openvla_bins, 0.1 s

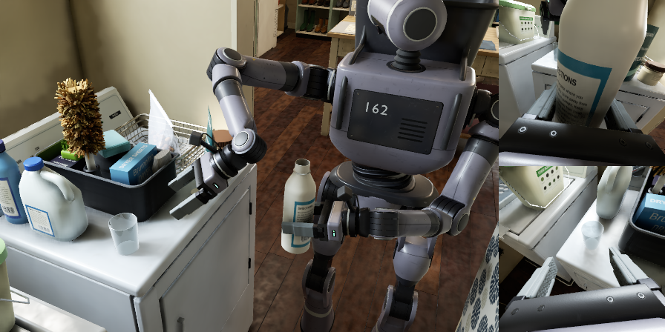R -165 74 966, -79 56 23, -18 -58 79, 88. L 100 122 1005, -93 -2 36, 32 -49 81, 70. Camera 738, 1 -85 -52

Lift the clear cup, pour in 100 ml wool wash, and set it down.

113 138 134 123 143 143 240 128 128 128 128 128 128 179
